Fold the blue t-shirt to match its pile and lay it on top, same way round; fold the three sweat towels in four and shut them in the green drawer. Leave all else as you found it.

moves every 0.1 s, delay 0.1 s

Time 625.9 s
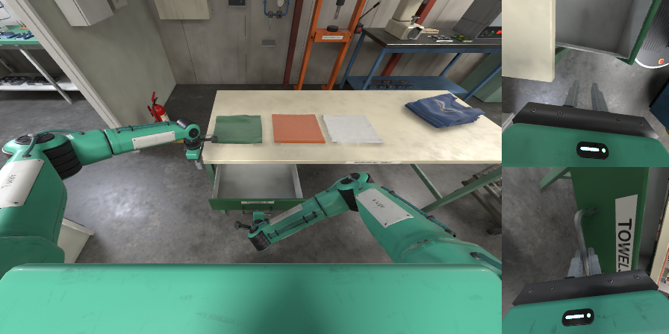C552 R506703335499569572499428569012e581613316 L436658378500600495501495400024e377573315 E500552

R500499485e498501500
R500499485
R500499486
R500499485
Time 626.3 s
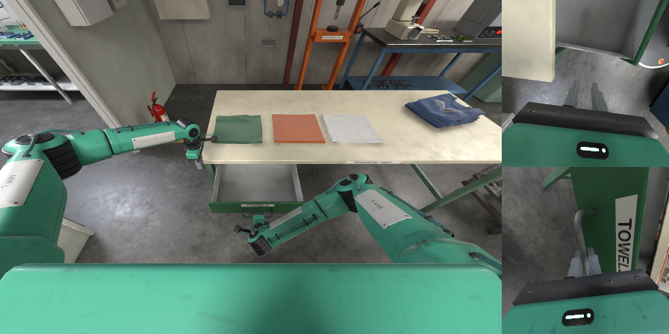C552 R506702331499569572499428569012e580613315 L436658378500600495501495400024e377573315 E500552

R500499485
R500499485
R500499485
R500499485
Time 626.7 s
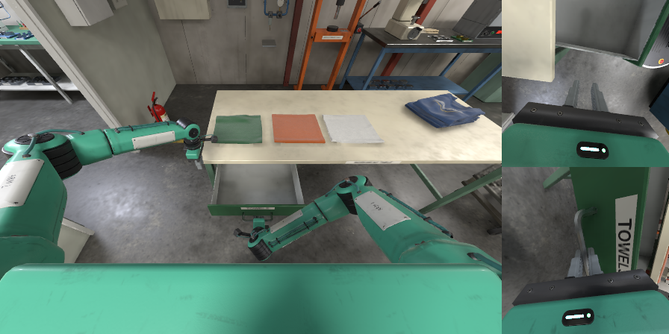C552 R506702327500569572499428569012e580615314 L436658378500600495501495400024e377573315 E500552

R500499485
R500499485
R500499485
R500499486e503506494
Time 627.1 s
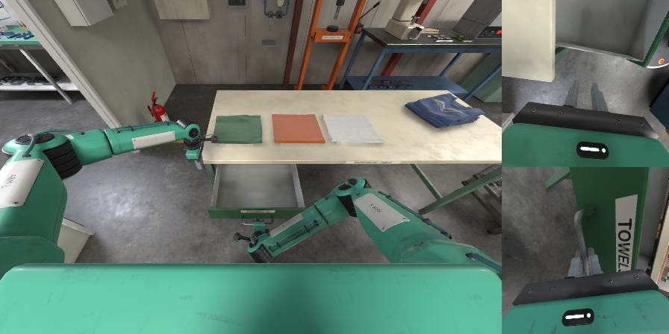C552 R506702323500569572499428569012e580617313 L436658378500600495501495400024e377573315 E500552

Re504505494
hold
R500499494
hold
R500499494499500500524
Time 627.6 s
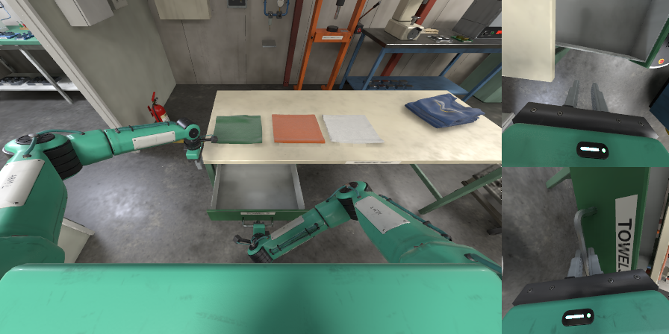C552 R506703322500569572499428569012e581618311 L436658379500600495501495400024e378574315 E500552

hold
R500498493498500501500
hold
R501498499
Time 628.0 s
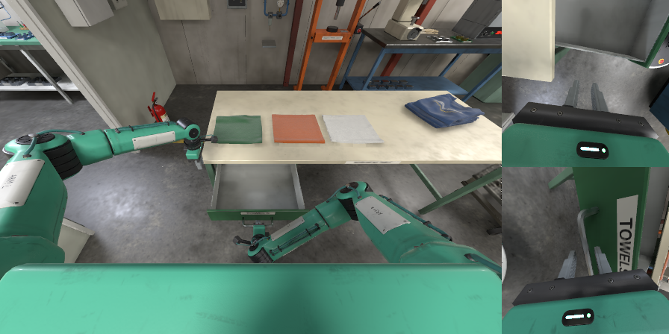C552 R506702320499570571500429570036e582619312 L436658379500600495501495400024e378574315 E500552

hold
hold
hold
R501490489 L505496504502505500528
R500480480 L510494509504511500500
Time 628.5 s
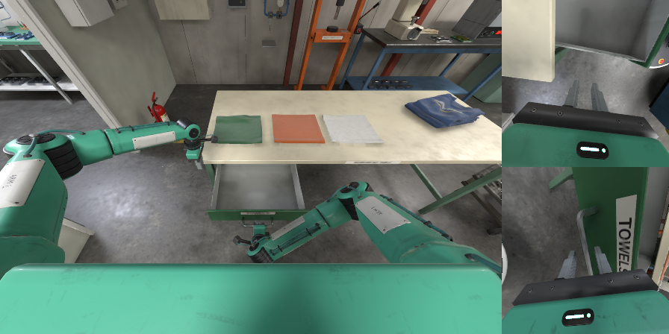C552 R506702320499570571500429570036e582618312 L436658379500600495501495400024e378574315 E500552

R500475483497502501500e504495503 L513494509504513500500
R499474490493505503500e507491506 L512496508503513500500
R497474496491506504500e510489506 L512497507502513500500
R497474499489507505500e511489505 L512497506501514500500
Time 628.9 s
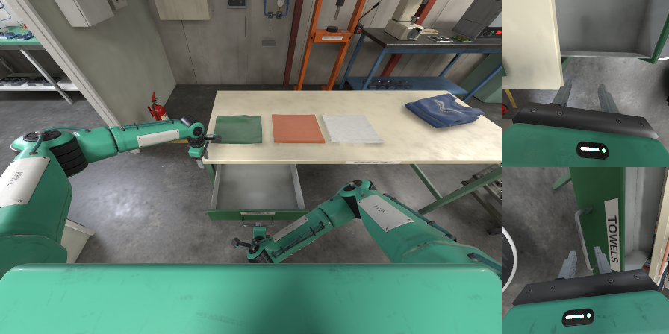C552 R505691314500575566505434575036e585615313 L442656383500600500480500402052e382573318 E500552

R497473501488508505500e512488505 L512497505500514500500
R497473501488508505500e511488505 L513497504500513500500
R496472500489507506500 L513497505500513500500
R496473501489508506500 L512497505500514500500
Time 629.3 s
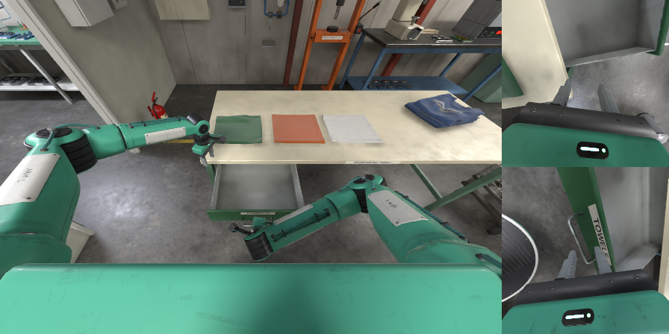C552 R504681314501585553517448584036e589612315 L446656386500600500463500407052e385573321 E500552

R494479504490510505500 L512498504500513500500
R493484508492511504500 L511499503501512500500
R492487509494512504500 L512499503501512500500
R492489510494513504500 L511499503500511500500
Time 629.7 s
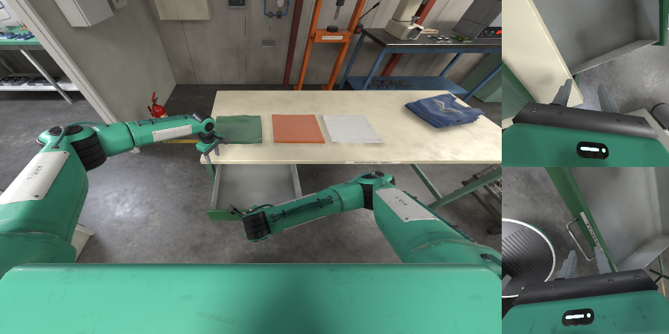C552 R501671316501592539533463587036e591609315 L451655388500600500445500417052e390574323 E500552

R492489510494514504500 L511499502500511500500
R491489510494513504500e494499503 L511499502500512500500
R491489510494513504500 L512499503500512500500
R491488511495513504500 L512499503500511500500
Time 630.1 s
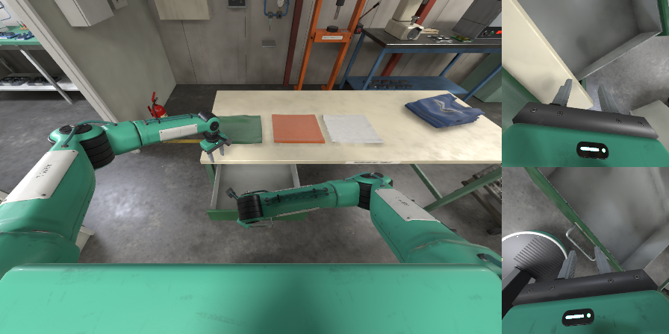C552 R497666321502595530552473581036e588610316 L456655389500600500431500428052e394574325 E500552

R491488510494513504500 L511499502501511500500
R491488510494513504500 L511498502501511500500
R491488510494513504500 L511498503500512500500e514499506
R491489510495513504500 L511499503500512500500e514498506
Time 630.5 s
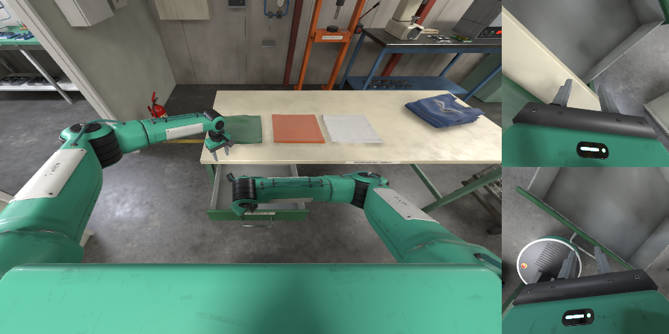C552 R493661326502598520569484570036e585611316 L461655391500600500419500441052e398575327 E500552

R491491512495514504500 L512499501500511500500
R491494513496514503500 L511499500500511500500
R491496513497514501500 L510499500500511500500
R491497514497514501500 L510499499500511500500
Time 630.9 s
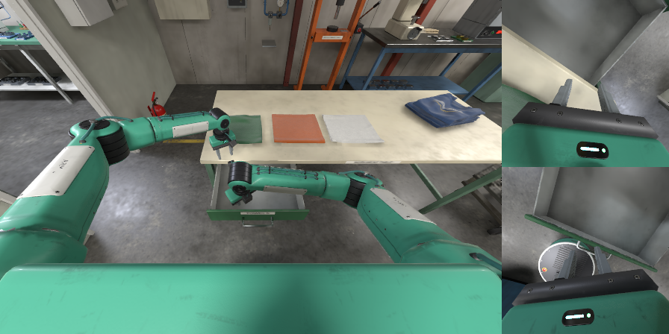C552 R489657331500599512583493555036e581612317 L466655392500600500410500457052e403574329 E500552

R490497514497515501500 L510499499501511500500
R491497514497515501500 L510499500501511500500
R490497514497514501500 L510499500500511500500
R491498514497514501500e487498503 L510499499500511500500
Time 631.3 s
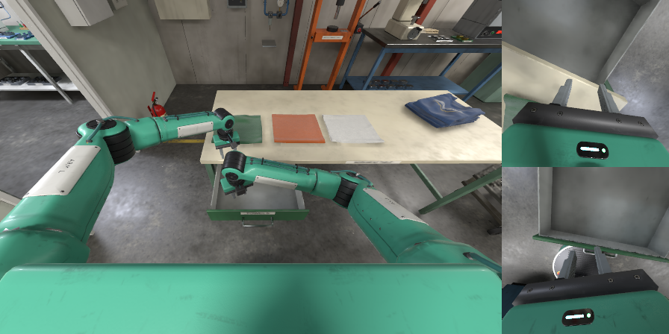C552 R485656338501600507594497535036e575613317 L470655393500600500404500473052e406574330 E500552

R491497514497515501500 L510499499500511500500
R491497514497515501500 L511499500500511500500
R490497514497514502500 L511498500500511499500
R491497513498513501500 L509498499500510500500
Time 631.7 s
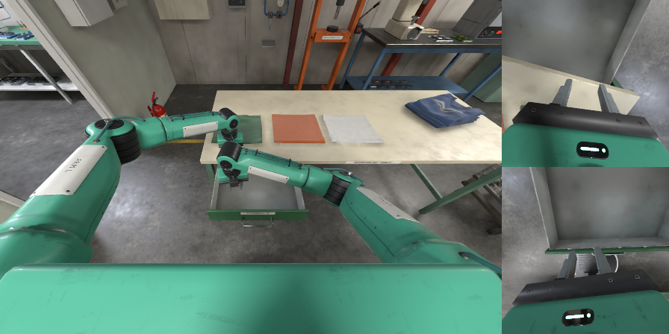C552 R480656345501600501599499513036e568613318 L475655393500600500401500490052e410575331 E500552

R495498508499508500500 L505499499500506500500
L502499499
hold
hold
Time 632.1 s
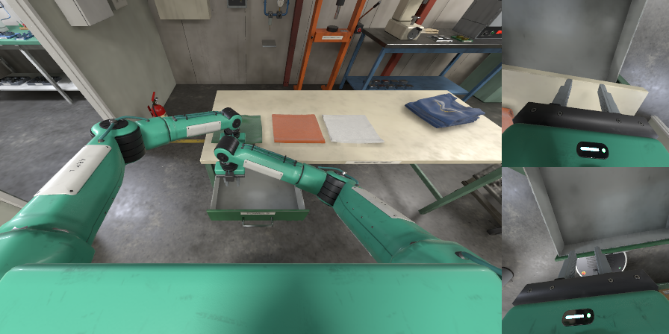C552 R478655348500600499600500501036e565613318 L477655393500600500400500500052e412575331 E500552

hold
hold
B504500500
B510500500
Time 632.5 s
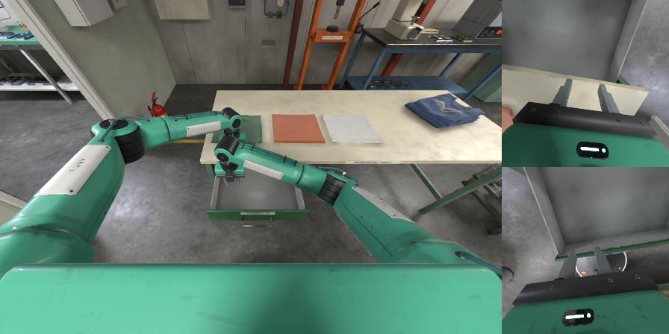C552 R478655349500600499600500501036e565613318 L477655393500600500400500499052e412575331 E500552

B517500500
B523500500
B530500500
B536500500
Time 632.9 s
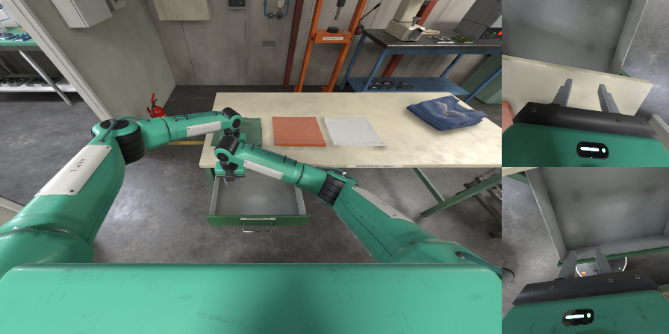C552 R478655349500600499600500501036e565613317 L477655394500600500400500499052e412575330 E500552

B540500500
B544500500
B548500500
B551500500
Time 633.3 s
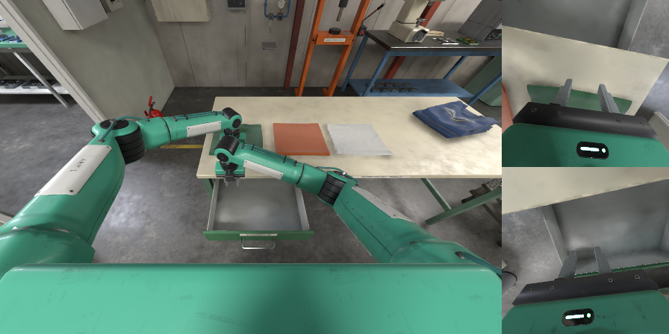C552 R478655349500600499600500501036e565613316 L477655393500600500400500499052e412575329 E500552

B552500500
B553500500
B554500500
B553500500
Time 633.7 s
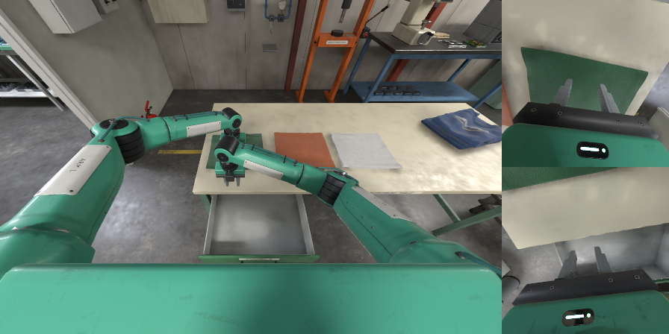C552 R478655349500600499600500501036e565613315 L477655393500600500400500499052e412575328 E500552

B550500500
B547500500
L501498497501500500500 B544500500
B539500500
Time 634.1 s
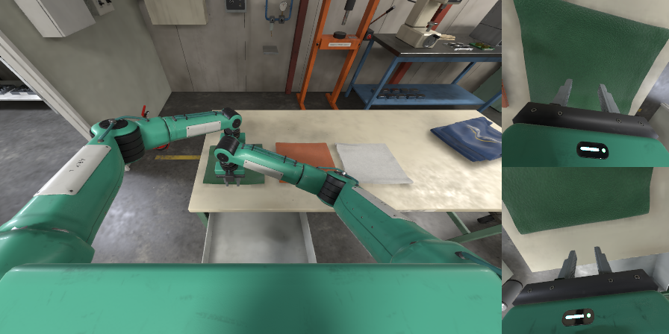C552 R478655348500600499600500501036e565613315 L477655393500600500400500499052e412575328 E500552

B535500500
B529499500
B522499500
B516500500
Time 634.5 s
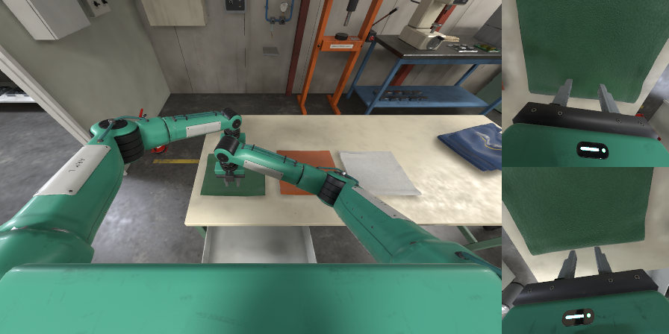C552 R478655348500600499600500501036e565613316 L477655392500600500400500499052e412575329 E500552

B509501499
hold
hold
hold
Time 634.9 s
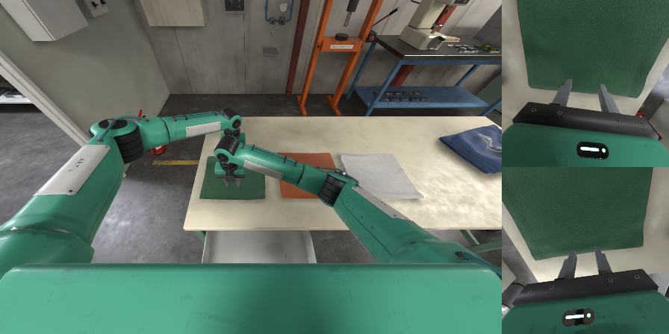C552 R478655348500600499600500501036e565613318 L477655393500600500400500499052e412575330 E500552

hold
hold
hold
hold
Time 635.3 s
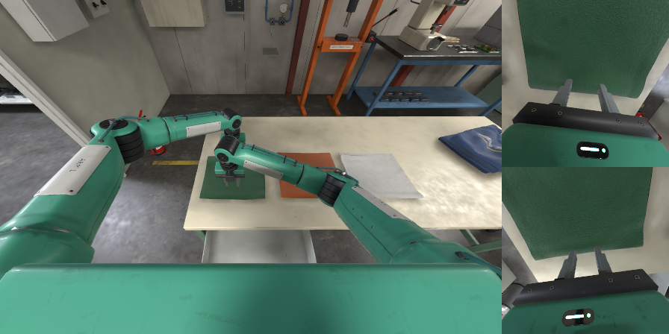C552 R478655348500600499600500501036e565613318 L477655393500600500400500499052e412575331 E500552

hold
R501507499500500500518 L500506497500500500503
R502515499 L500514495
R503518499501500500500 L501517494
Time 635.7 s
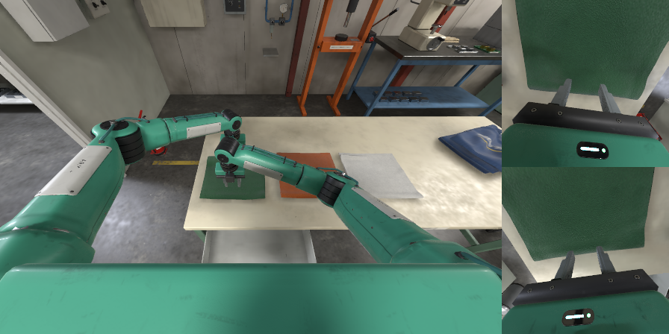C552 R478658349500600499600500501053e565613318 L477657393500600500400500499055e412576331 E500552

R502517499 L501515494
R502518499 L501515494
R502516499 L500514495
R502509499 L500509496
